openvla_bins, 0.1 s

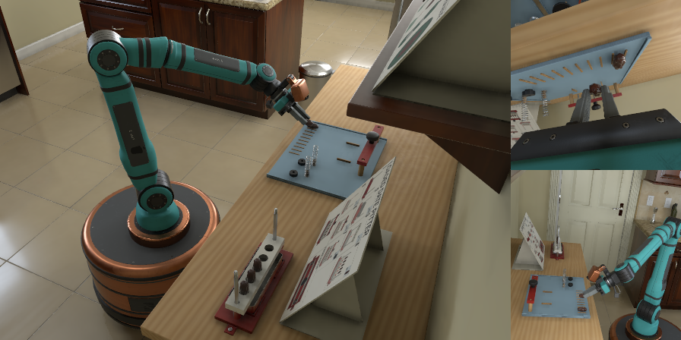R 186 -190 1693, 72 68 10, 44 -57 70, 21. Base. Camera 948, 1 -80 -61

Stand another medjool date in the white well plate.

122 137 113 145 141 131 41 128 128 128
